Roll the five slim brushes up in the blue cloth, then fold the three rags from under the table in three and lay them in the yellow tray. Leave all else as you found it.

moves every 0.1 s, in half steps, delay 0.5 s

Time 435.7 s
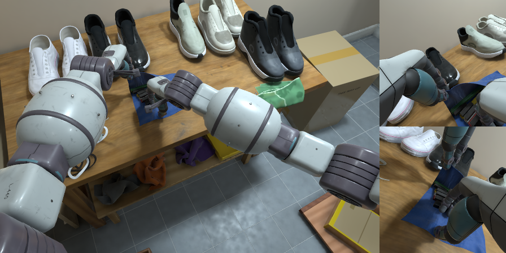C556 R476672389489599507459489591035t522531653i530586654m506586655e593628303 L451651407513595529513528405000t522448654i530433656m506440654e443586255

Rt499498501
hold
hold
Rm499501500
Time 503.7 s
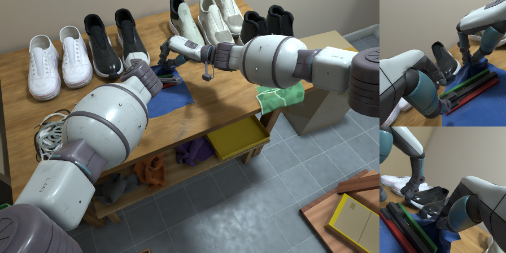C556 R480659433439576523437436545000t521547655i530562655m506560655e598589337 L461658406487594531528534410036t521470653i530414654m505414654e447589258

R506492477502506501500 L500500492514506498500
R505498475502504501500 L497500490515504500500
R506496479503504503500 L498498492515504500500
R506500484502504501500 L498500494512504498500
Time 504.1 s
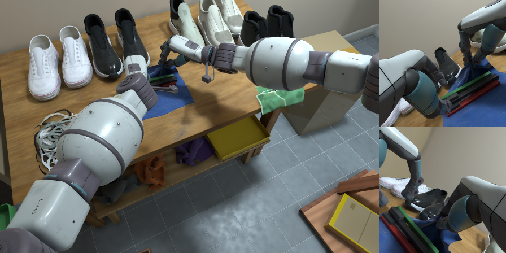C556 R481656429439575526439435546000t521547655i530562655m506560655e610592337 L460656405489590543525544414036t521470653i530414654m505413654e444594250

R505502488502504501500 L501500496508504500500
L499498498
L499502498502500499500
hold
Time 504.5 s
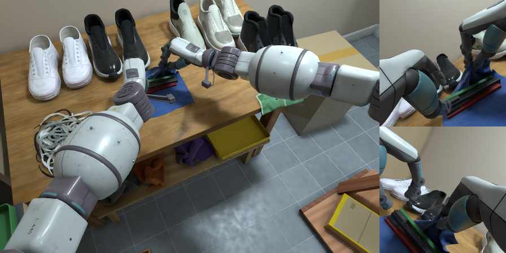C556 R482654425440575529441434547000t521547655i530562655m506560655e616599334 L460656403491586551522551417036t521470653i530414654m505413654e443598245

hold
hold
hold
hold
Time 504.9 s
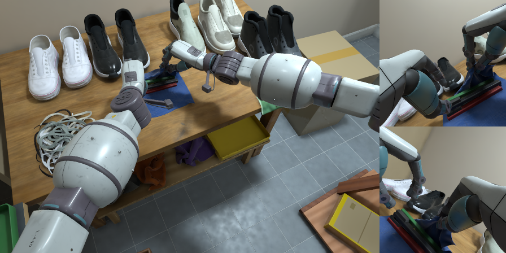C556 R482654423440574531443433547000t521547655i530562655m506560655e619605330 L460655403492583555521555419036t521470653i530414654m505413654e444601242

hold
R500502494501502502500
R502506487503502503500
R506512479506504505500
R508510479507506508500
R508512477507506508500
